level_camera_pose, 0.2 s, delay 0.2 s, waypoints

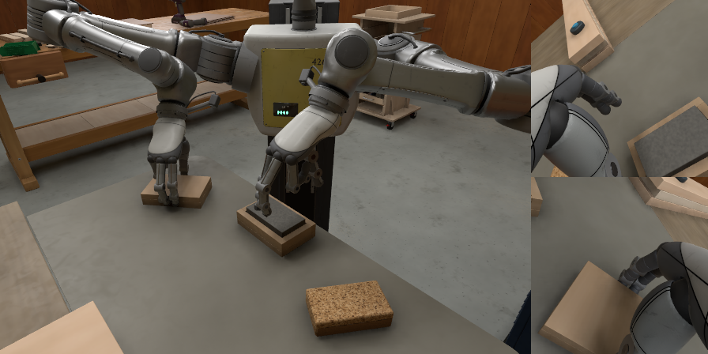R -203 431 682, 0 100 0, -16 0 -99, 80, tips 11 3 134, 26 99 136, 7 99 135, -11 47 60. L 32 348 527, 0 100 -1, 76 1 65, 104, tips 9 10 133, 26 -112 135, 7 -113 135, -11 -43 71. Camera 455, -2 52 86, 100 3 0
R449608421500600500484500401080t500500500i500500500m500500500r500500500 L508587382500600499576501565104t500500500i500500500m500500500r500500500

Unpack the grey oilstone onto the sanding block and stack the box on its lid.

R449608421500600501485501401067t500499500i500501500m499500500r500499500 L508587382500600500576500565091t501490500i500508500m500508500
